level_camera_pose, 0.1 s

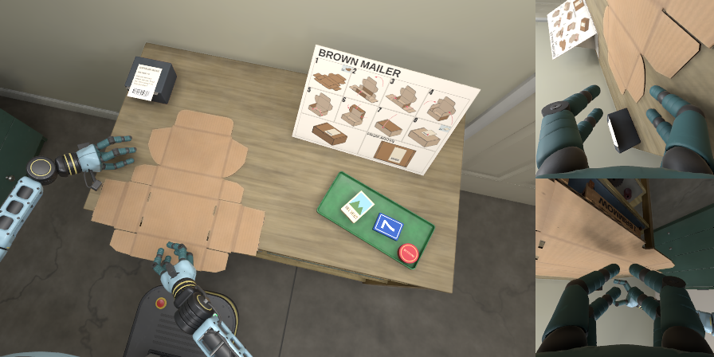R -269 966 64, -47 60 65, -81 0 -59, 11, tips 19 -14 131, 19 13 130, -19 13 131, -19 -13 131. L -410 954 358, 82 40 41, -41 91 -9, 64, tips 18 40 131, 19 -40 131, -19 -40 131, -19 40 131. Base. Camera 1840, 0 96 27, 100 0 0
R433741266453560565419500441011t500500500i500500500m500500500r500500500 L397738340582540541459591491064t500500500i500500500m500500500r500500500 B500500500

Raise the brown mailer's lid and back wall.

R433743266453560565419500441012m500501500r500499500 L398739340582540541459591491064
